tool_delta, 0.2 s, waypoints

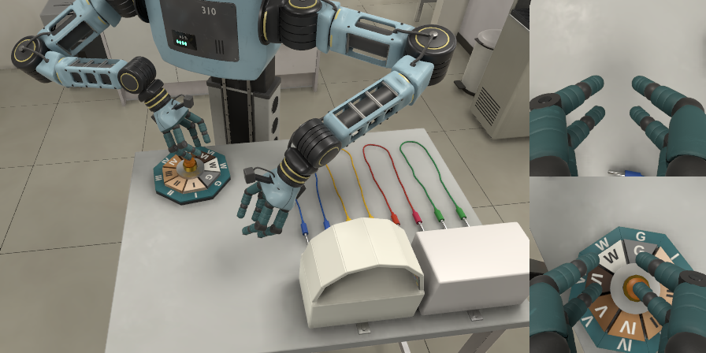R -180 702 797, 54 81 -21, -35 -2 -94, 35, tips 19 -25 131, 19 25 131, -19 25 132, -19 -26 131. L -32 675 533, -54 82 -16, -27 0 96, 27, tips 18 21 131, 19 -22 131, -19 -22 131, -19 21 131. Base. Camera 786, -1 71 70, 100 1 0

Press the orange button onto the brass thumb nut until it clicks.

R505516494501500501501t500500500i500501500m500503502r500500500 L500500500500500500501t500501500i500501500m500500500 B500500500
